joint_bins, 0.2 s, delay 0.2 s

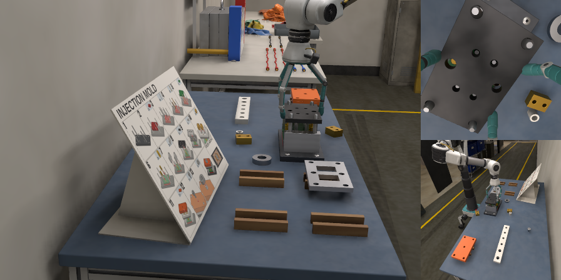R joints 89 65 -109 108 81 -70 44, 527 -388 111, 1 -1 -100, 100 1 1, 105, tips 0 -77 197, 39 29 199, -43 28 200. Torso joints 474. Base. Camera 625 1095 532, 9 -94 -33, -100 -10 1

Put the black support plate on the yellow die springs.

126 128 128 127 127 130 128 132 128 128 128 128 128 128 128 128 128 128 128 128 128
